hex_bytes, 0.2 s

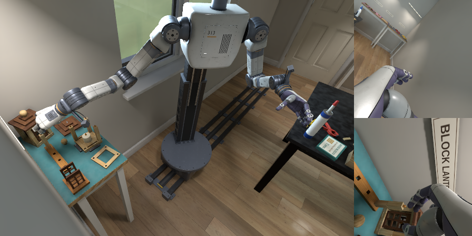R -515 663 577, -52 77 37, -62 -4 -79, 31, tips 15 24 125, 24 70 125, 6 70 125, -10 40 66, -21 39 59. L 517 496 569, -55 13 -83, -83 1 55, 96, tips 15 12 123, 21 -106 124, 4 -106 125, -13 -107 122, -28 -104 102. Base. Camera 815, 6 70 71, 100 -8 0

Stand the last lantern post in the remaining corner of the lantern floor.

7BB91D89D7EE8077F8AE6800800800800800800800800800800800800800800800800800800800800800000800800800800800800800800800800800800800800800800800800
